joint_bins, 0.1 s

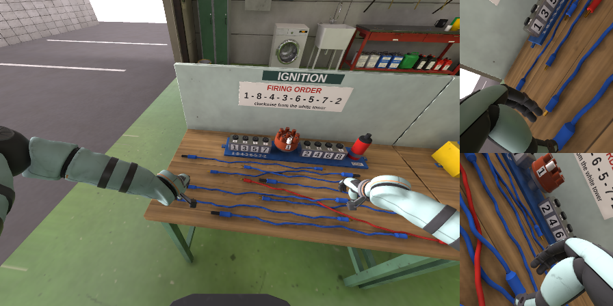R joints 15 73 -26 108 54 -64 55, 461 -419 68, 1 -21 -98, 100 2 0, 40, tips 12 13 105, 18 66 105, 3 66 105. L joints 89 53 -111 114 51 -72 116, 477 179 66, 3 19 -98, -99 15 -1, 38, tips 13 -14 104, 18 -64 106, 4 -65 105. Torso joints 261. Base. Head 0 38. Camera 127 7 611, 71 0 -70, 0 -100 1

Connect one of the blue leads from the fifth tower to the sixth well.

128 128 128 129 127 127 129 128 128 128 128 128 128 128 128 128 128 128 129 128 129 127 128 128 120 128 128 128 128 128 128 128 128 128 128 140 114 126 128 128
